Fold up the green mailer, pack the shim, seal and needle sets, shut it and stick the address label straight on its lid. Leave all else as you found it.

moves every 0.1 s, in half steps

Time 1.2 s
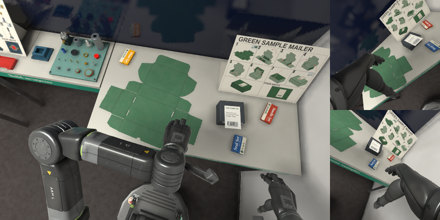C570 R588678232500600500531500595096t515488623i521606624m504606625r487607622l472604602e606639135 L514655273500600500470500405096t515512623i521394624m504394625r487393622l472396602e429620268

R498498499 L498498499
R498492499 L496492498
R496480498e504496500 L497480497e506502507
R495466496501500498500e508484501 L495466496503500499500e509498508
R497454497e507468499 L497456497e511488505
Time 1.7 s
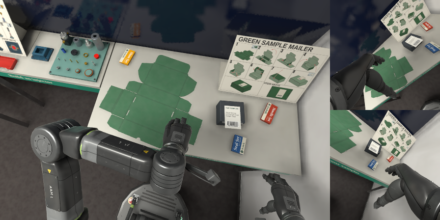C570 R588674232500600500530500595096t515488623i521606624m504606625r487607622l472604602e607637135 L513651273500600500469500405096t515512623i521394624m504394625r487393622l472396602e430620269

R496446498e503456499 L497448497e511482500
R496448498502500501500e499454497 L497448497e512480499
R497456501e500454496 L496456498e508476497
R499454502500500500500e499448497 L497456501e506472496
R497456501e498446499 L499458502e506472496
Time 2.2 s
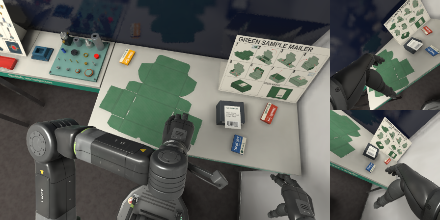C570 R588661232500600501530499595096t515488623i521606624m504606625r487607622l472604602e607624134 L513638272500600501470501405096t515512623i521394624m504394625r487393622l472396602e432613269

R497454501e497444497 L499456502e506472496
R497456501e497446497 L497458501e506472496
R497456501e497448497 L497458501e506472496
R499458502e497448497 L497458501e507474499
R499458502e496448498 L497458501e509476500
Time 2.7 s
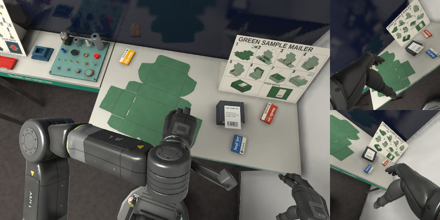C570 R588648232500600501531499595096t515488623i521606624m504606625r487607622l472604602e606609134 L513625273500600501469501405096t515512623i521394624m504394625r487393622l472396602e433606268

R497458501e496450498 L498460504498500499500e511480500
R497464501e498454499 L498466504e510484502
R497476501498500499500e502464501 L497478501e512494503
Re501482503 Le513506506
R497498501
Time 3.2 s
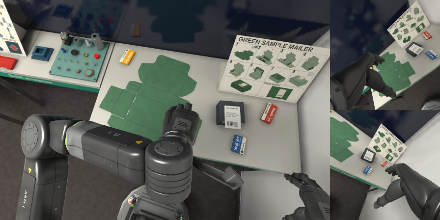C570 R588642232501600500530500595096t515488623i521606624m504606625r487607622l472604602e606598134 L513619273500600500469500405096t515512623i521394624m504394625r487393622l472396602e436604269

hold
hold
hold
B500501501
L497498501 B499509507
B496524518
